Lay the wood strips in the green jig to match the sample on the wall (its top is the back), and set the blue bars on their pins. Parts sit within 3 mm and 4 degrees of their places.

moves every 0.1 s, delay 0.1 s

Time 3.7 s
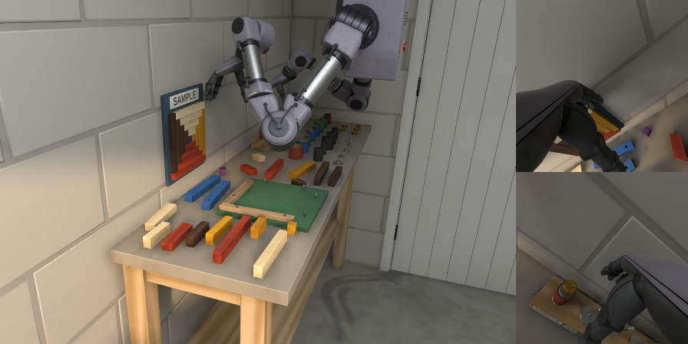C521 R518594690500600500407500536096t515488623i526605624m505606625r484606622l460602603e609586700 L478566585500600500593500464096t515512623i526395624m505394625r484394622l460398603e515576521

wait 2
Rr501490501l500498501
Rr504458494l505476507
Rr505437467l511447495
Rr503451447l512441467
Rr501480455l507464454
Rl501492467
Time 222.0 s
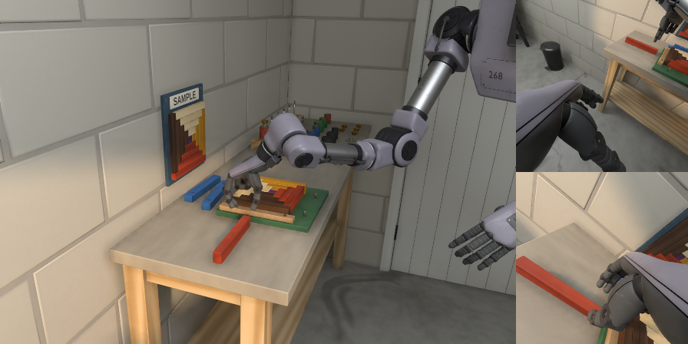C521 R490616490500600500405500532040t515519624i523574626m505574626r489540566l473538559e589582509 L619614450488575565583472549096t515512623i526395624m505394625r484394622l460398603e725585441

B525521501
B514512500
hold
hold
hold
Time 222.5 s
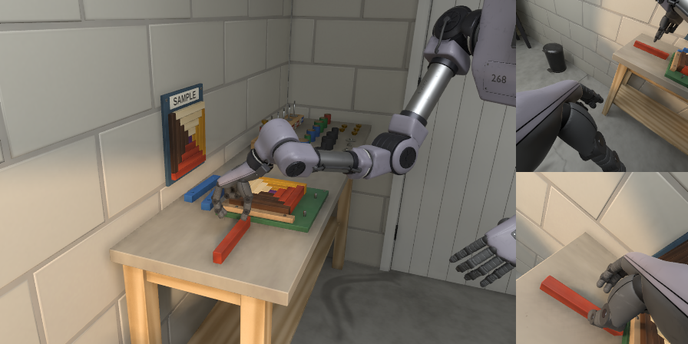C521 R487616481500600500405500532040t515519624i523574626m505574626r489540566l473538559e586582501 L616614441488575565583471548096t515512623i526395624m505394625r484394622l460398603e721585433

hold
hold
hold
R499507499
R499514498
R499518498
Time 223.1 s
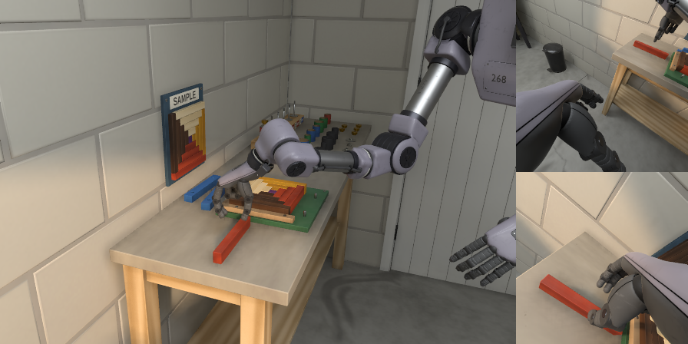C521 R487618481500600500405500532040t515519624i523574626m505574626r489540566l473538559e586583501 L615614441488575565583472549096t515512623i526395624m505394625r484394622l460398603e721585433

R500518499
R500512500
hold
hold
hold
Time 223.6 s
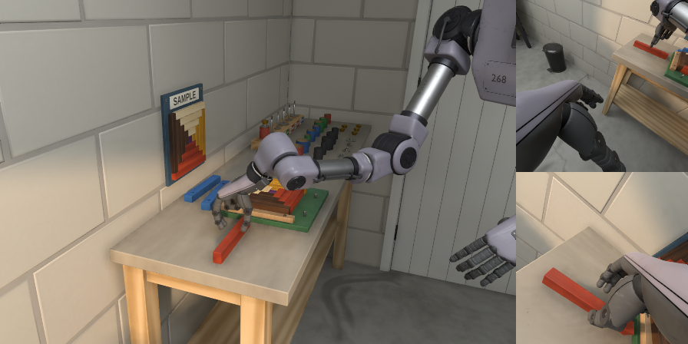C521 R486624481500600500405500532040t515519624i523574626m505574626r489540566l473538559e586583501 L615614441488575565583472549096t515512623i526395624m505394625r484394622l460398603e721585433

R500505500t500502500i500497500m500497500
R500511500t500505500i499494500m500494500
R501514500t500505500m500494500
R501513500t500505500i499494500m500494500
R500508500t500504500i499494500m500494500
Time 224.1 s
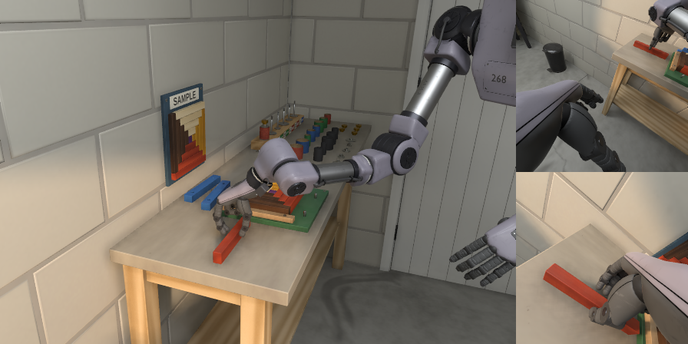C521 R487628481500600500405500532028t515525624i522568626m505567626r489540566l473538559e586583502 L616614441488575565583472549096t515512623i526395624m505394625r484394622l460398603e721585433

Rt500504500i499494500m500494500
Rt500505500i499494500m500499500
R500500500t500505500i499494500
Rt500502499i500498499m500497499
Rt500507498i500496498m500494498r500500499l500500499
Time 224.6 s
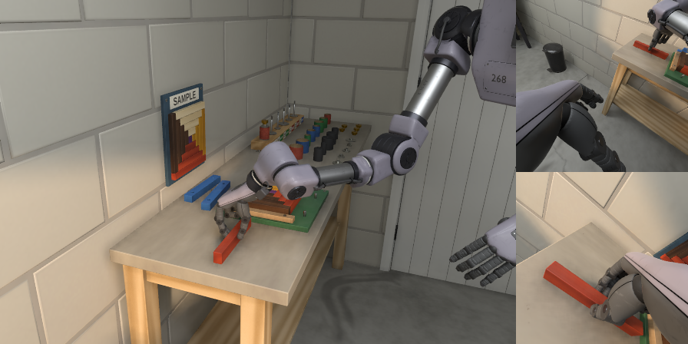C521 R486629481500600500405500532020t515528625i522562626m505563626r489540566l473538559e586583502 L615614441488575565583472549096t515512623i526395624m505394625r484394622l460398603e721585433

Rt501512496i500494497m500492497r500500497l500500497
Rt501514496i499493497
Ri499493498r500500497l500500498
Rr500500497l500500498
R500498500l500500498
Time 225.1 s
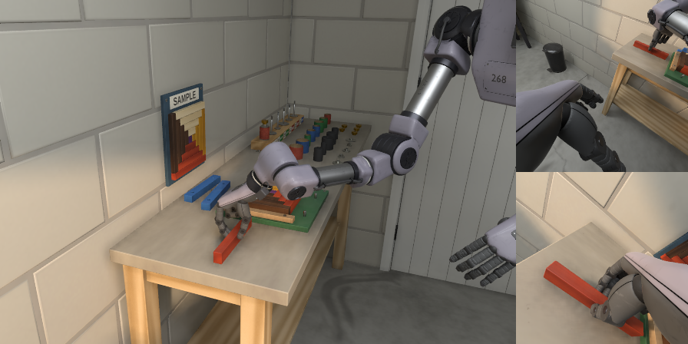C521 R487629481500600500405500532017t515529624i522561625m505561625r489540561l473538556e586583502 L616614441488575565583472549096t515512623i526395624m505394625r484394622l460398603e721585433

R500489500r500500497l500500498
R503478502500500501500
R512467511501500503500r500501497l500501498
R524464521502501506500
R534471531503501508500
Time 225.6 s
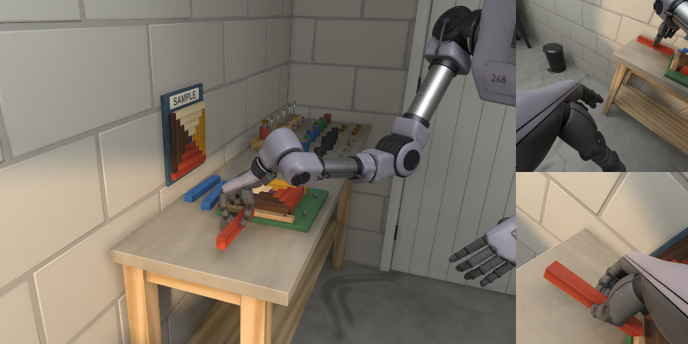C521 R491617485496600501406496533017t515529624i522561625m505561625r488541557l473539553e592587503 L615614441488575565583471549096t515512623i526395624m505394625r484394622l460398603e721585433

R540481536504501510500r500501499l500501498
R543492539504501510500
R544498540504501510500
R543501540504500510500r500502499l500501500
R544501541505500511500
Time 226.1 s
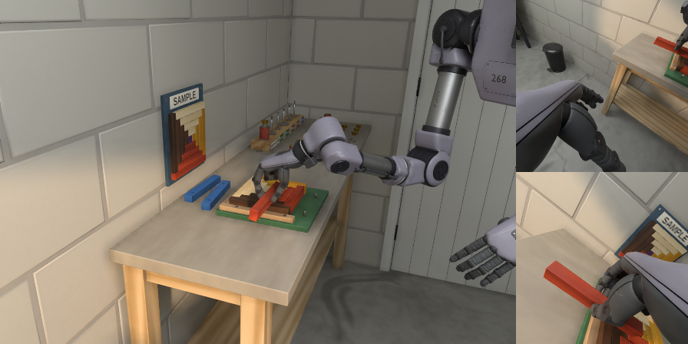C521 R512612504478597508409476533017t515529624i522561625m505561625r488542556l472540551e619597517 L615614441488575565583471548096t515512623i526395624m505394625r484394622l460398603e721585433

R544501540504501511500
R543502539504501511500
R542508538504501511500
R539515536504501510500
R529521526503501507500
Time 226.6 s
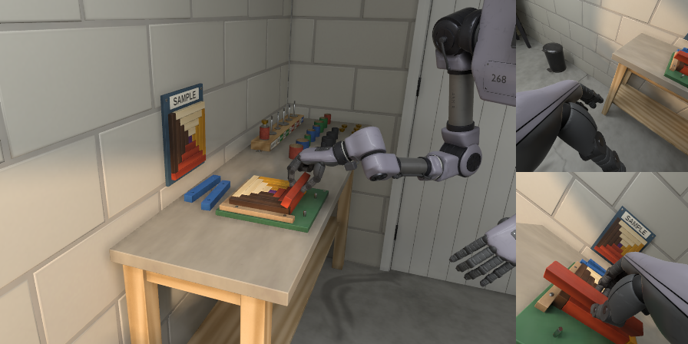C521 R534615524460590515416457532017t515529624i522561625m505561625r488543556l472540551e649594538 L616614441488575565583471548096t515512623i526395624m505394625r484394622l460398603e721585433

R517524516501500504500
R507521506
R502516502
R500509500
hold
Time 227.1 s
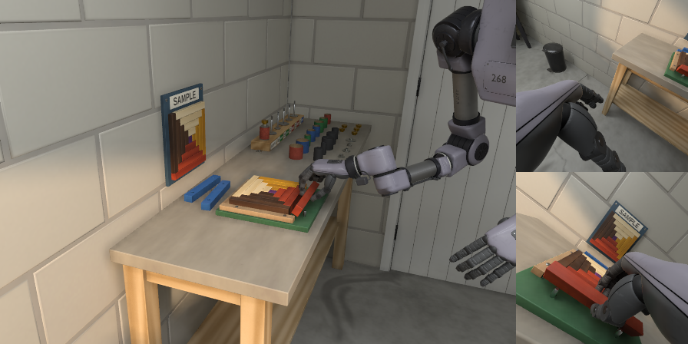C521 R538624529456588516417453531017t515529624i522561625m505561625r488543556l472540551e654591545 L616614441488575565583472549096t515512623i526395624m505394625r484394622l460398603e721585433

hold
hold
R499501498501500500500t501510497i500495498m500495498
R498502497502499500500t500503499i500498499m500498499
Rt500499500i500501500m500501500
R499499500
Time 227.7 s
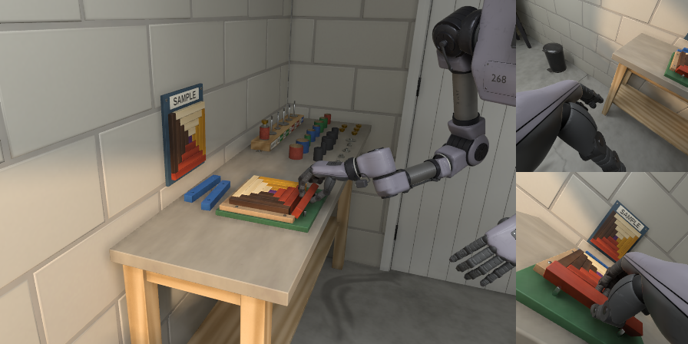C521 R538625528456588517417453530019t515528624i522561625m505561625r488543556l472540551e654591545 L616614441488575565583472549096t515512623i526395624m505394625r484394622l460398603e721585433

R499497500i500501500m500501500
R499497500500500501500t500499500i500501500m500501500
R496499501501500502500t500497500i500503500m500503500
R493501503501500504500t500494500i501508500m500508500r500499503l500499502
R491501504502500505500m500508500r500499505l500499504
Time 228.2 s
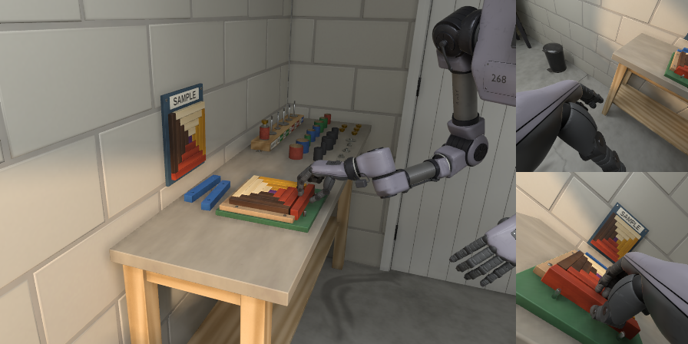C521 R536624528455587518418451529025t515525624i522565625m505565625r488543556l472540551e653592546 L616614441488575565583471549096t515512623i526395624m505394625r484394622l460398603e721585433

R492502503502500504500t500498500m500505500r500499505l500499504
R494501502501500503500i500502500r500499505l500499505
R495501501500500503500r500499504
Rr500498504l500499503
hold
